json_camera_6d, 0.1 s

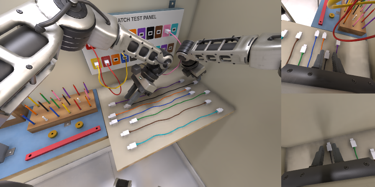R 293 -87 576, 56 37 74, 41 65 -64, 26. L -49 24 466, -61 72 33, -42 -65 64, 26. Base. Head 9 46. Camera 397, 0 -70 -71
{"right": {"position": [0.293, -0.087, 0.576], "rotation": [0.719, -0.662, -0.211, 0.411, 0.650, -0.639], "gripper": 0.026}, "left": {"position": [-0.049, 0.024, 0.466], "rotation": [-0.673, -0.247, -0.697, -0.419, -0.649, 0.635], "gripper": 0.026}, "base": [0.000, 0.000, 0.000], "head": [0.153, 0.796]}

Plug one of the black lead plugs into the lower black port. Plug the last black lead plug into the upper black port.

{"right": {"position": [0.293, -0.083, 0.581], "rotation": [0.719, -0.662, -0.211, 0.412, 0.650, -0.638], "gripper": 0.026}, "left": {"position": [-0.049, 0.030, 0.472], "rotation": [-0.674, -0.247, -0.696, -0.418, -0.649, 0.635], "gripper": 0.026}, "base": [0.000, 0.000, 0.000], "head": [0.151, 0.793]}
